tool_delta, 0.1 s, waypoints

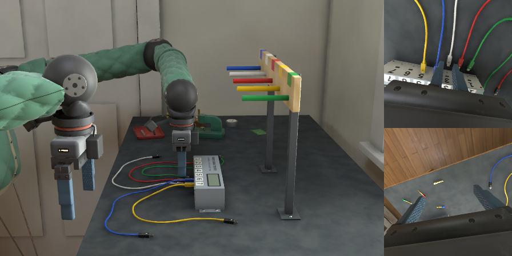R -202 354 786, 0 100 0, 8 0 100, 110. L -30 478 1235, 0 100 0, -1 0 100, 20. Camera 528, 0 28 96, 100 1 0

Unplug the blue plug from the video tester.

R500500500 L480475500500500500500
